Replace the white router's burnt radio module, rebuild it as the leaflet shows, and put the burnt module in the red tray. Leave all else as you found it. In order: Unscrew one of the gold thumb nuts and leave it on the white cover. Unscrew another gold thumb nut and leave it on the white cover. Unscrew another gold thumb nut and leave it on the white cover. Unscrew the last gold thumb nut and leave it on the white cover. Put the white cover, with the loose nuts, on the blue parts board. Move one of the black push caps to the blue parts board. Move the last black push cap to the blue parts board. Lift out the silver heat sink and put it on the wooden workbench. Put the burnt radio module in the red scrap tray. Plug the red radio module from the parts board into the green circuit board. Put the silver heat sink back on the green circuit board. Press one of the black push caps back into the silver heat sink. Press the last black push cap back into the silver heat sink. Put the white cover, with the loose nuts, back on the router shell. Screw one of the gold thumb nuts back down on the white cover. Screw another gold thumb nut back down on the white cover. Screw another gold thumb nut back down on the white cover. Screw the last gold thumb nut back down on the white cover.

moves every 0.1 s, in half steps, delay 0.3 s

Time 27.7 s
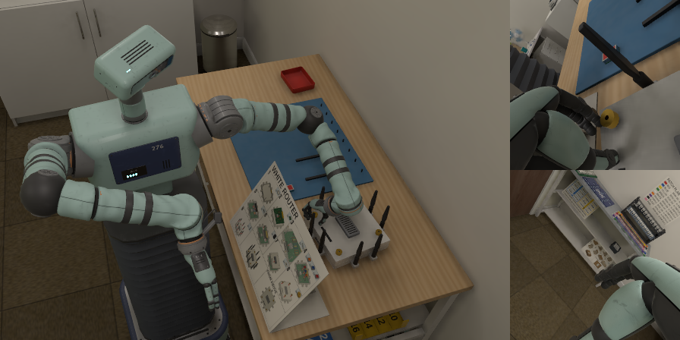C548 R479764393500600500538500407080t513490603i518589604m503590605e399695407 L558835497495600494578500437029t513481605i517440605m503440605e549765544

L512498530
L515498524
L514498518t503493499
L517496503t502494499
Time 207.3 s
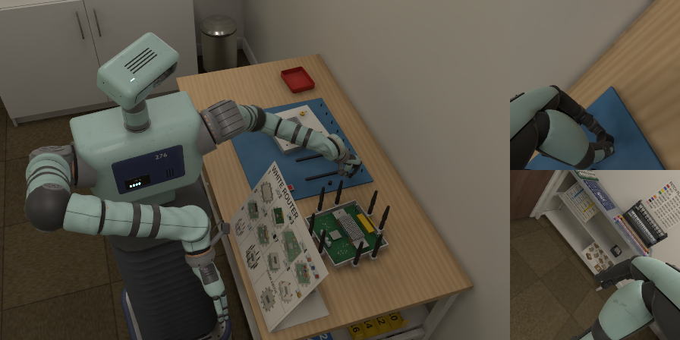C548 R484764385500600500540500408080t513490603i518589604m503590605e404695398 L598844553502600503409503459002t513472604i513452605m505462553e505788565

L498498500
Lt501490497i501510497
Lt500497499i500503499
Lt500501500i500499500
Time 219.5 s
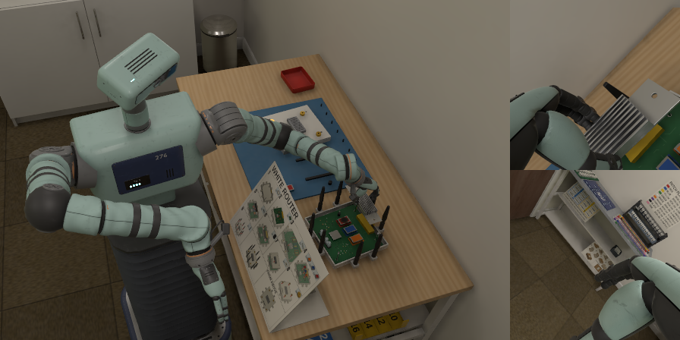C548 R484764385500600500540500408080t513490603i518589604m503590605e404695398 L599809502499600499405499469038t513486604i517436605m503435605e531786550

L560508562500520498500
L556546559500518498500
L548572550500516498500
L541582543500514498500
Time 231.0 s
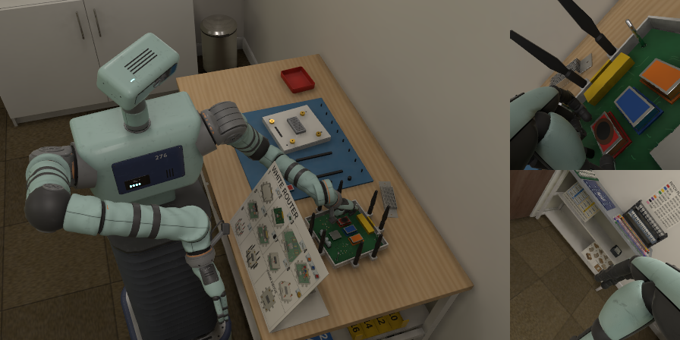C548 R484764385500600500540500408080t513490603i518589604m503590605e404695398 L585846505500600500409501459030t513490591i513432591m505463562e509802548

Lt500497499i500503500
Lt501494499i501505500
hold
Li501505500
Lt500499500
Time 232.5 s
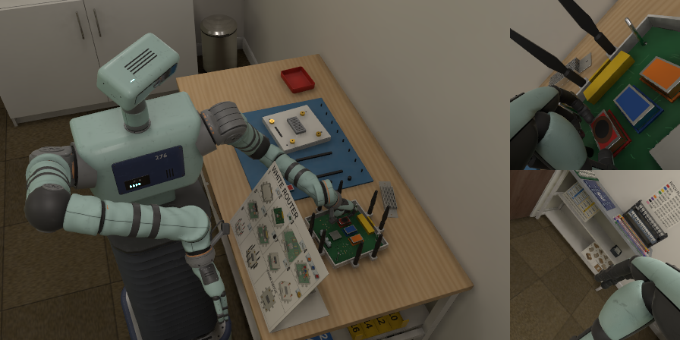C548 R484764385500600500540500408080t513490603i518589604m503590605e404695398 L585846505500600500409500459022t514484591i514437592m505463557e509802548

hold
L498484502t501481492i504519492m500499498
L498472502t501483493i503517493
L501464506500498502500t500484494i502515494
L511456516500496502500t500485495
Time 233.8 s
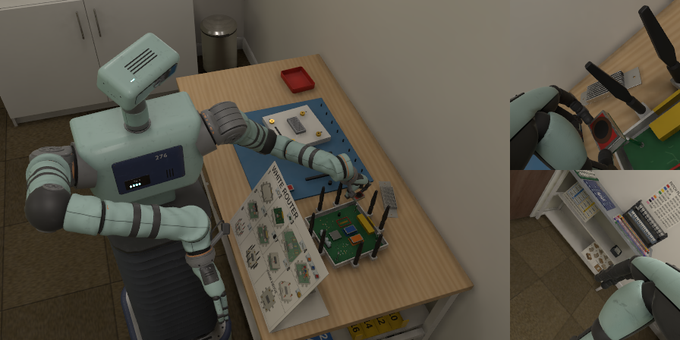C548 R484764385500600500540500408080t513490603i518589604m503590605e404695398 L598825522499600499416498446022t514485591i514437591m505462553e517796551

L471440583502482500500e482482534
L468446579502482500500
L473460560500488500500
L480474536500492500500
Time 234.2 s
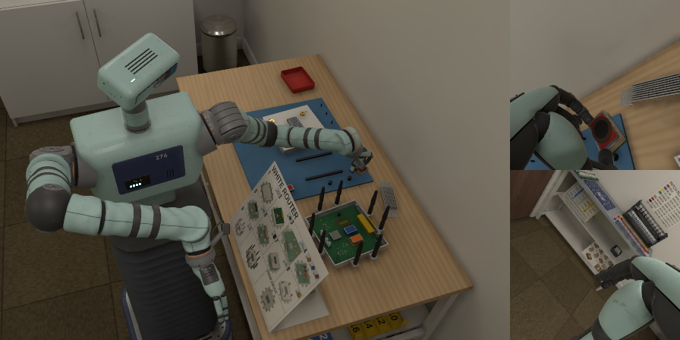C548 R484764385500600500540500408080t513490603i518589604m503590605e404695398 L597812540499600498425498434022t514485591i514437591m505462553e515792557

L491486518
L497494505
hold
hold
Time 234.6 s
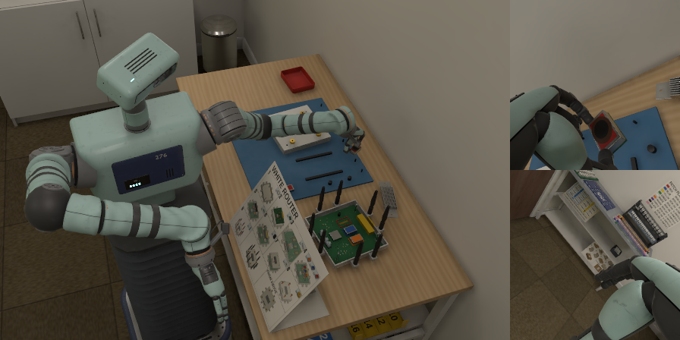C548 R484764385500600500540500408080t513490603i518589604m503590605e404695398 L592804552499600498431498428022t514485591i514437591m505462553e512791560

hold
B496500500
B487500500
B478500500
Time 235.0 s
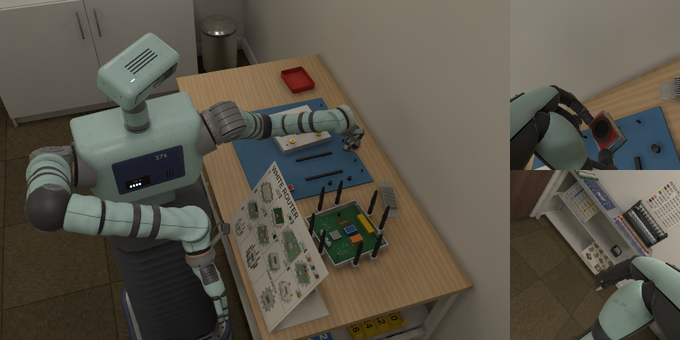C548 R484764385500600500540500408080t513490603i518589604m503590605e404695398 L592804552499600498431498428022t514485591i514437592m505462553e512791560

B470500500
B461500500
B453501499
L496496503 B447501499
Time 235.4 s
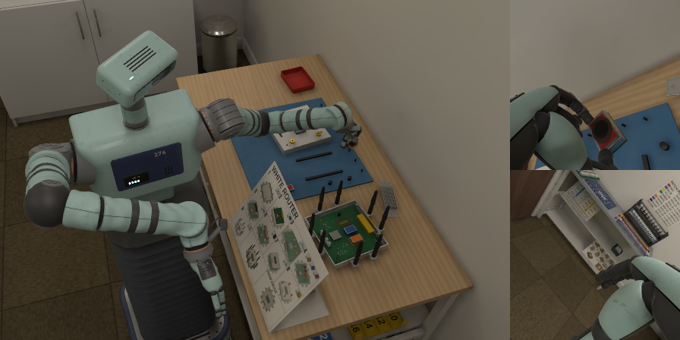C548 R481765393500600500540500408080t513490603i518589604m503590605e400695406 L589804559499600498431498428022t514485591i514437592m505462553e508791568

B442500500
B438500500
B435501500
B432501500
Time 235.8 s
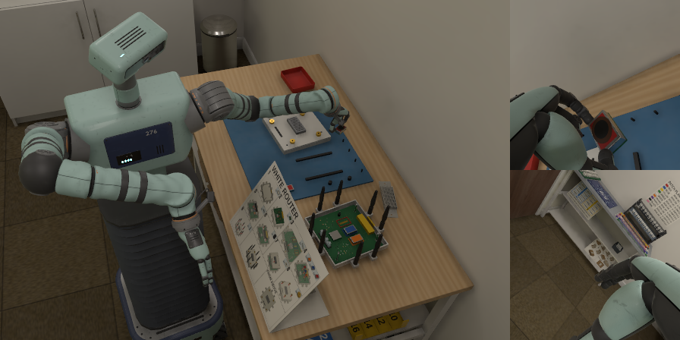C548 R472764414500600500540500408080t513490603i518589604m503590605e392695427 L580804581499600498431498428022t514485591i514437592m505462553e500791589

B430500500
B431500500
B433500500
B436501499
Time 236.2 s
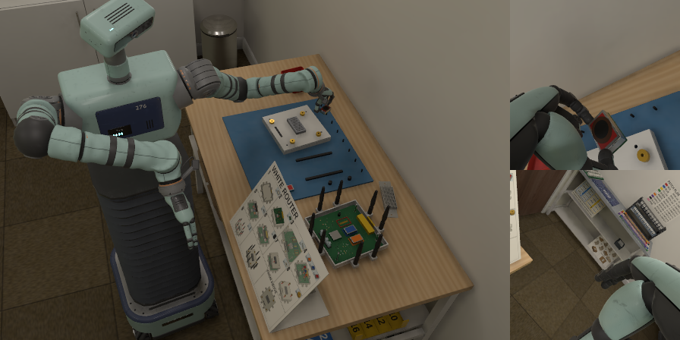C548 R460764442500600500539500408080t513490603i518589604m503590605e380695454 L569804608499600498430498428022t514485591i514437592m505462553e488791616

B440501499
B445500500
B451500500
B458500500
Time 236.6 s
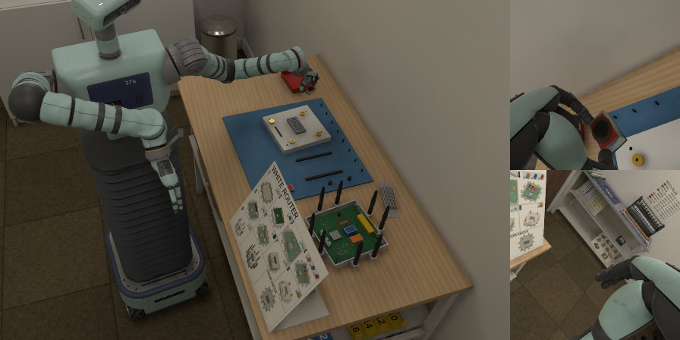C548 R449764468500600500539500408080t513490603i518589604m503590605e369695480 L557804634499600498430498428022t514485591i514437592m505462553e478791642

B466500500
B475500500
B484500500
B492500500
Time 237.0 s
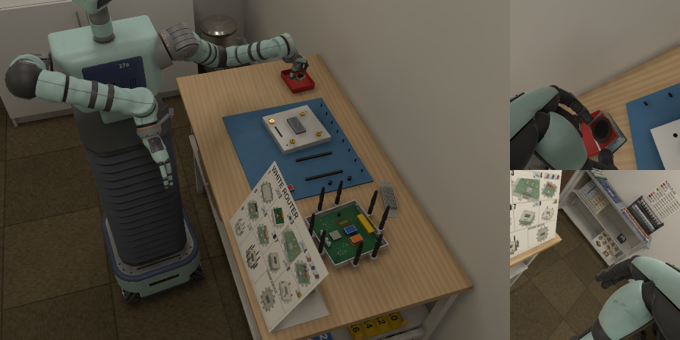C548 R441764486500600499539499408080t513490603i518589604m503590605e362695498 L550804652499600498430498428022t514485591i514437592m505462553e470791660

hold
hold
hold
hold
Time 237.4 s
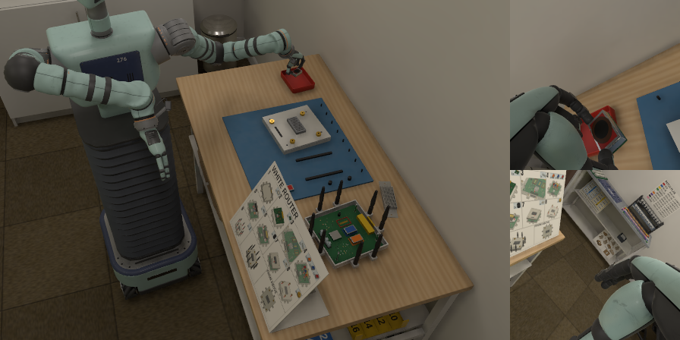C548 R440764490500600500539500408080t513490603i518589604m503590605e360695502 L548804656499600498430498428022t514485591i514437592m505462553e469791664

hold
hold
hold
hold
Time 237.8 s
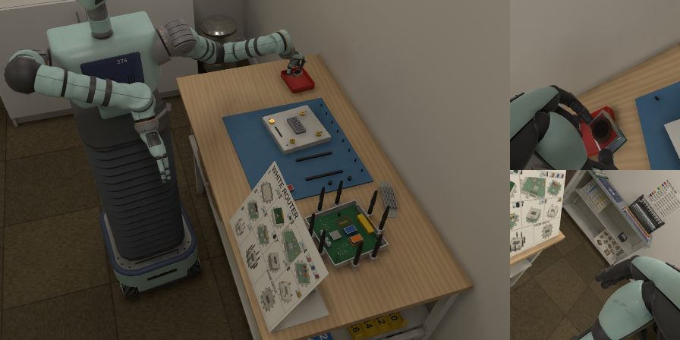C548 R440764489500600500539500408080t513490603i518589604m503590605e360695502 L549804655499600498430498428022t514485591i514437592m505462553e468791664

L501506514500496500500
L502516532500492500500
L506532556500488500500
L511546577500482500500
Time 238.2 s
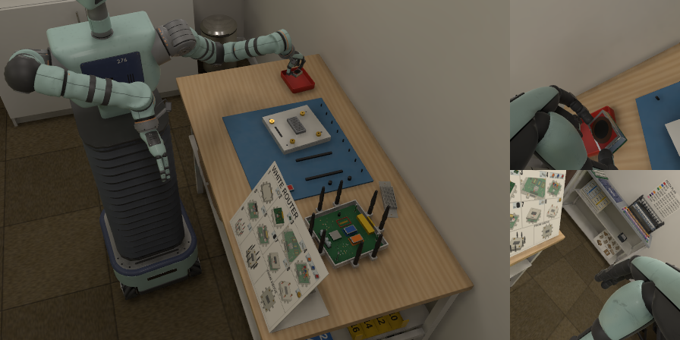C548 R440764489500600500539500408080t513490603i518589604m503590605e360695502 L549805656499600498431498427022t514485591i514437592m505462553e468791664

L511552590500478498500
L511554592500478498500
L513554591500478498500
L513554591500478498500
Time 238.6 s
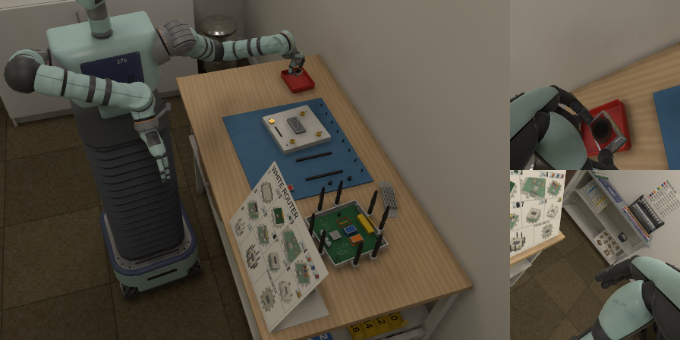C548 R440764489500600500539500408080t513490603i518589604m503590605e360695502 L551815672499600497441497419022t514485591i514437591m505462553e466789666

L511552590500478500500
L510548586502480500500
L508536564502484498500
L503522540502490498500
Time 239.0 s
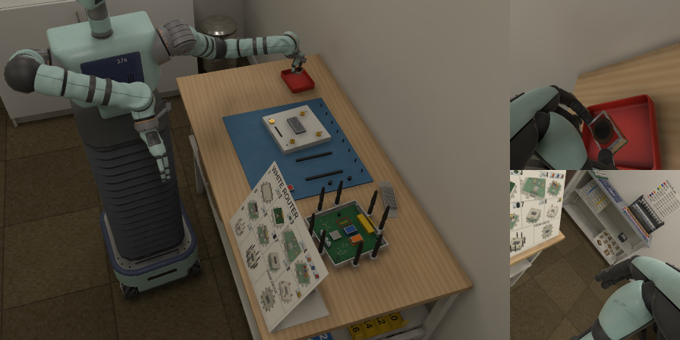C548 R440764489500600500539500408080t513490603i518589604m503590605e360695502 L555828691499600496455495411022t514485591i514438591m505462553e470786667

L502508520
L499500506502498498500
hold
hold
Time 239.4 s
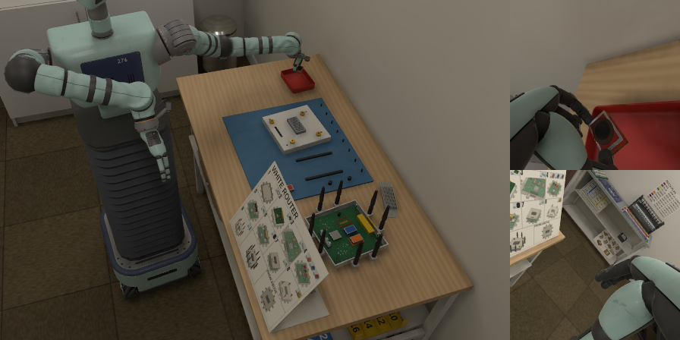C548 R440764489500600500539500408080t513490603i518589604m503590605e360695502 L557834701499600496462496407022t514485591i514438591m505462553e474784666

L496502499498500498500
L493512495493500497500t500488496
L491526494489500494500
L490538492489500494500
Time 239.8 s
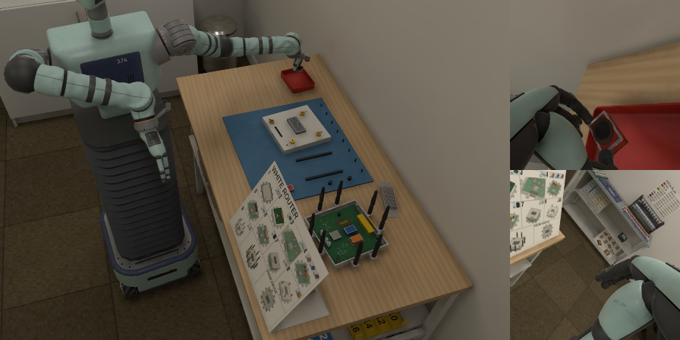C548 R440764489500600500539500408080t513490603i518589604m503590605e360695502 L556834701500600495463496407022t514485591i514438591m505462553e474784666

L493544495493500495500
L496546499
L496536501498500500500
L498522498
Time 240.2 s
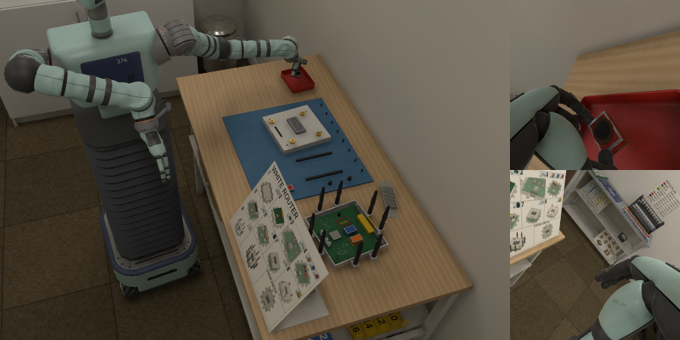C548 R440764489500600500539500408080t513490603i518589604m503590605e360695502 L555843700504599488463491408022t514485591i514438592m505462553e472787665

hold
hold
hold
hold
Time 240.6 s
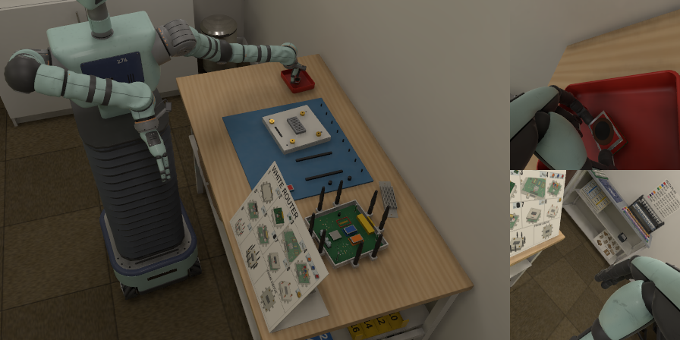C548 R440764489500600500539500408080t513490603i518589604m503590605e360695502 L555849699504599488463490408022t514485591i514438591m505462553e474788663

Lt500491497i501509498
Lt500497499i501503499
Lt500501500i500499500
Lt500502500
L498498500t500503500i500498500
Lt498503500i499497500
Lt497505500i499494500m500500501
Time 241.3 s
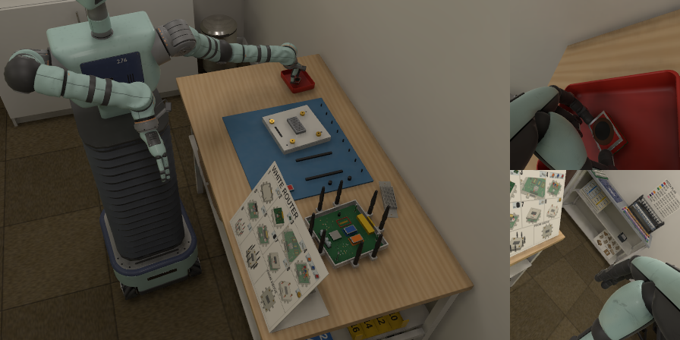C548 R440764489500600500539500408080t513490603i518589604m503590605e360695502 L555849699504599488463490408024t514486591i514437591m505462553e474788663

Lt499505500m500501505
Lt501503500m500500505
Lm500500505
Lt501499500m500500505
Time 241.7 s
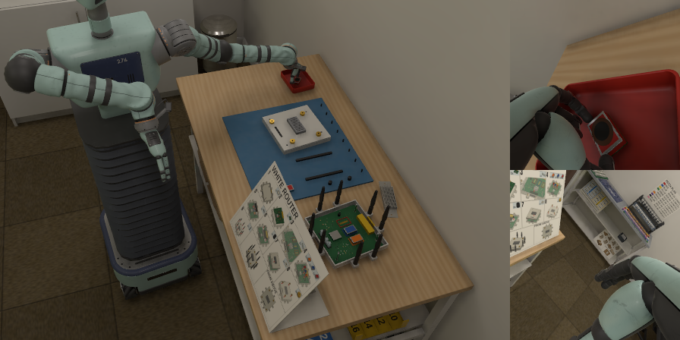C548 R440764489500600500539500408080t513490603i518589604m503590605e360695502 L555849699504599488463490408031t511491591i513432591m505463555e474788663

hold
hold
L498488500
L498474500
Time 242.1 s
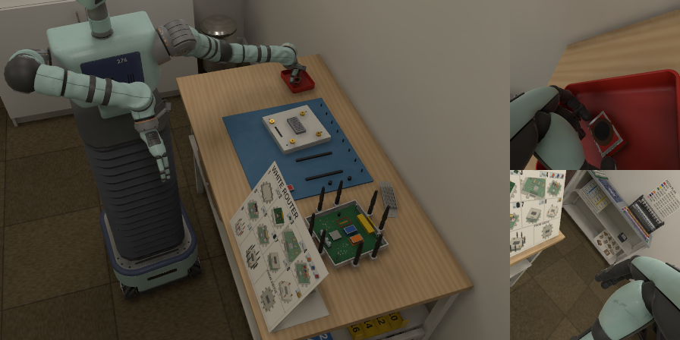C548 R440764489500600500539500408080t513490603i518589604m503590605e360695502 L555849699504599488463490408032t513491591i513431591m505463561e474788663

L496458501
L496450501e491488518
L498456500
L498470500
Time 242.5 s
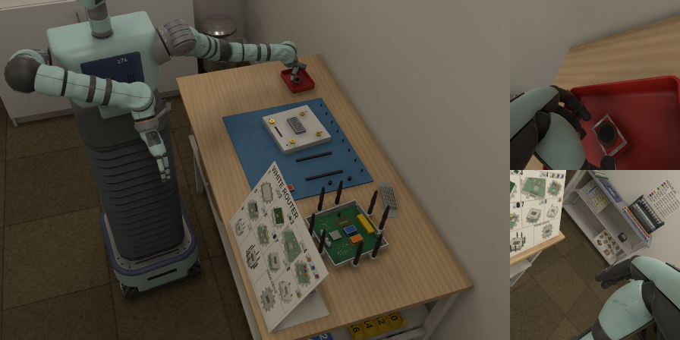C548 R440764489500600500539500408080t513490603i518589604m503590605e360695502 L555844700504599488463490408032t513491591i513431591m505463562e472787665

L498484500
hold
hold
hold
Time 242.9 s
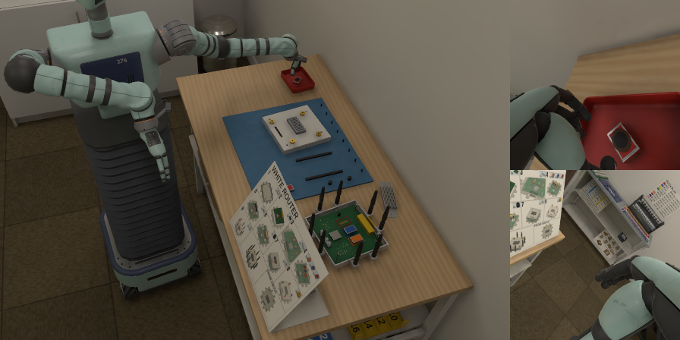C548 R440764489500600500539500408080t513490603i518589604m503590605e360695502 L555838700504599488463490408032t513491591i513431591m505463562e471785667

Lt500501501i500499502m500500501
Lt501503506i500495508m500500510
Lt501510511i502488512m499488529
L498496500t500516511i503485510m498469539
Lt501516506i505488505m499451532
Lt500509502i504495502m500462515
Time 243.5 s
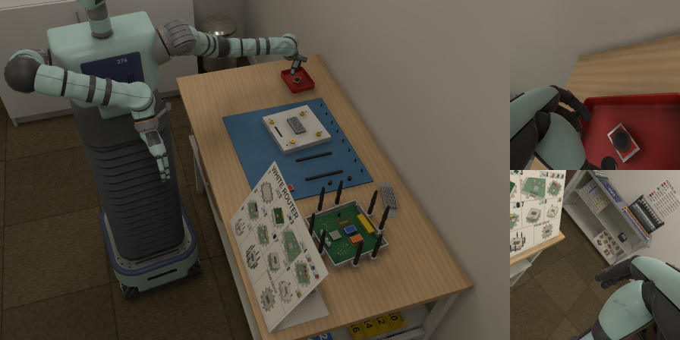C548 R440764489500600500539500408080t513490603i518589604m503590605e360695502 L555838700504599488463490408035t514493595i513427597m505464568e471785667

Lt499504500i502498500m500477502
Lm500489499
hold
L497490494t500495501i500505500m500508500
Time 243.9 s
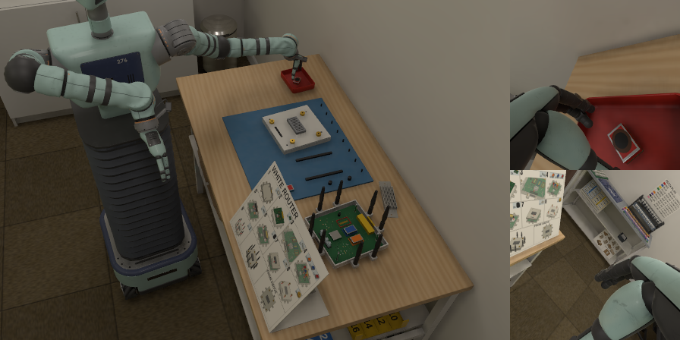C548 R440764489500600500539500408080t513490603i518589604m503590605e360695502 L555838700504599488463490408081t514510604i518412604m504418606e471785667

L496478489500502500500t500489501i500510500m500512500
L494474467500506500500t500485501m500512500
L492480436502510500500t500488500i500506499m500505500
L489484410502514500500t500496500i500500499m500505500
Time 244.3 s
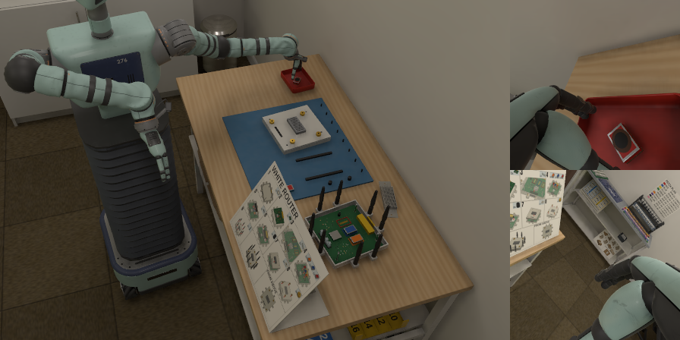C548 R440764489500600500539500408080t513490603i518589604m503590605e360695502 L555837699504599488462490408078t513508604i517417606m504416605e471786667

L489486396502516502500t500497500i500503500m500504500
L488486390502518502500t500495500m500502500
L487486388500518502500t500498500i500501500m500502500
L487486388500518502500t500498500i500501500e499524472
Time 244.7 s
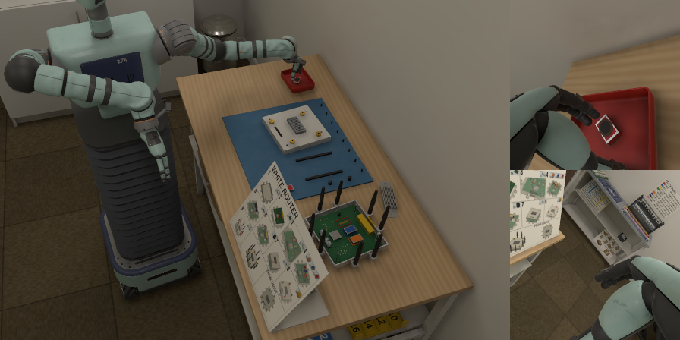C548 R440764489500600500539500408080t513490603i518589604m503590605e360695502 L553833684503599489455492411058t513495605i517425606m504426605e466791665

L489486390500518500500t500501500i500501500m500501500e502522469
L488486390500516500500e507524464
L487486388502518502500
L487488388502518502500
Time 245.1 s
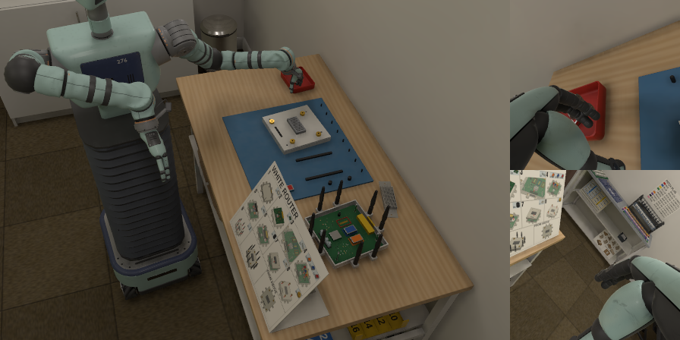C548 R440764489500600500539500408080t513490603i518589604m503590605e360695502 L551830659501600491443493418052t513492605i517427606m504428605e464797658

L487490388502518502500
L487494388502518500500e515522450
L488496390500518500500e517518450
L486498391500518500500e516518446
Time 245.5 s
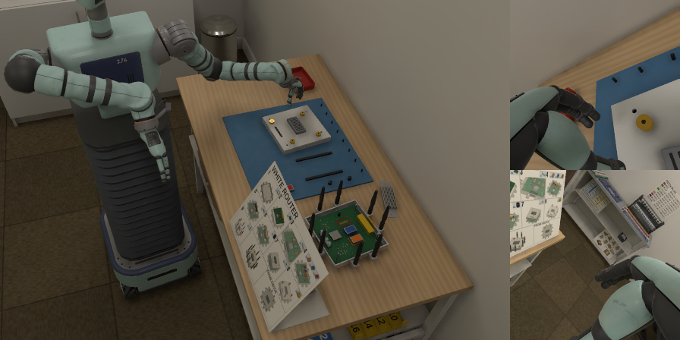C548 R440764489500600500539500408080t513490603i518589604m503590605e360695502 L549828635500600493433495426053t513493605i517428606m504428605e466803648

L486500391502518500500e516516442
L488504390502516500500e518514442
L488508392502516500500e518510442
L486510391500518500500e518508442
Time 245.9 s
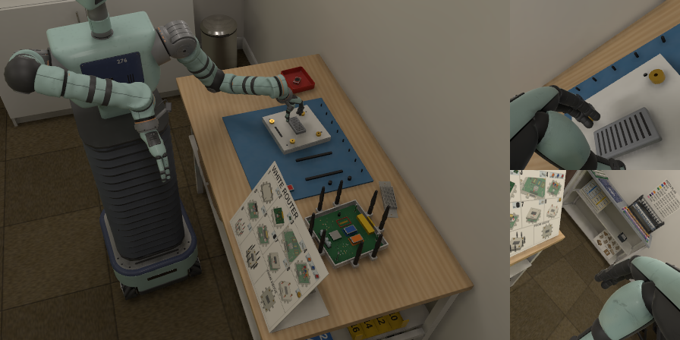C548 R440764489500600500539500408080t513490603i518589604m503590605e360695502 L546828611500600495424496436053t513493605i517428606m504428605e470807636

L486510391500518500500e518504444
L486510393502518500500e518500442
L486510393502518500500e519496441
L486512393500518498500
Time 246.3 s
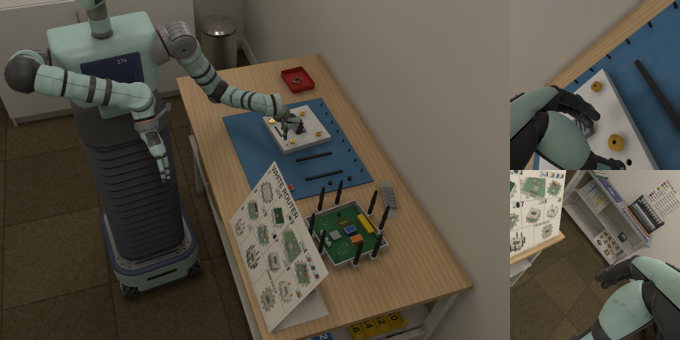C548 R440764489500600500539500408080t513490603i518589604m503590605e360695502 L544831586499600497416497446053t513493605i517428606m504428605e474809623

L486512393500516498500
L486510393500516498500
L487510397500518498500e521484439
L488508413500516500500e521482449
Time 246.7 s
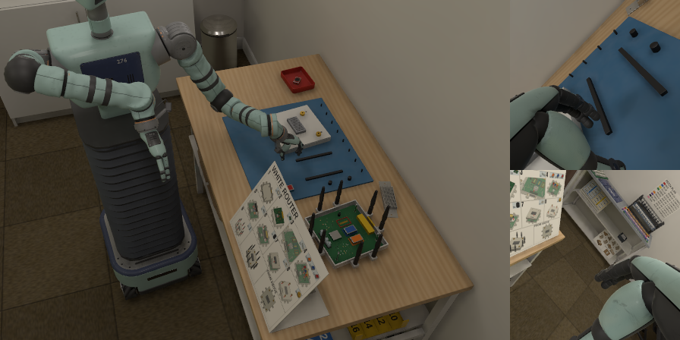C548 R440764489500600500539500408080t513490603i518589604m503590605e360695502 L541835562499600499410499457053t513493605i517428606m504428605e477808609

L491504441500510500500
L494500469
L496498489498502498500
L498496498
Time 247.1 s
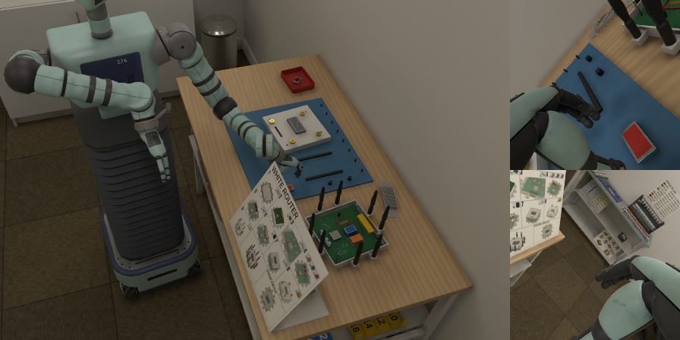C548 R440764489500600500539500408080t513490603i518589604m503590605e360695502 L539837541500600500405500468053t513493605i517428606m504428605e481805598

hold
hold
L501512504
L501526506
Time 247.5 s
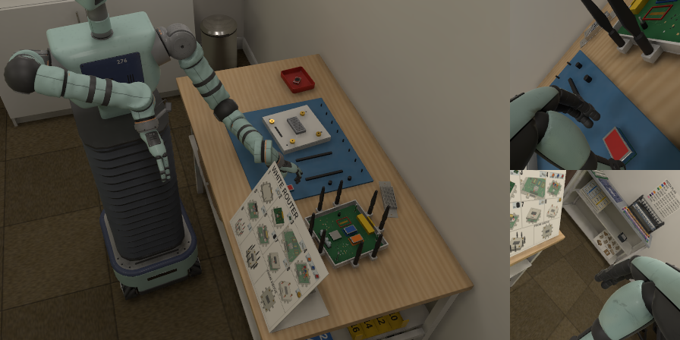C548 R440764489500600500539500408080t513490603i518589604m503590605e360695502 L539838538500600500405500469053t513493605i517428606m504428605e481805597

L499532506
L499530504500500502500
L498516502
hold
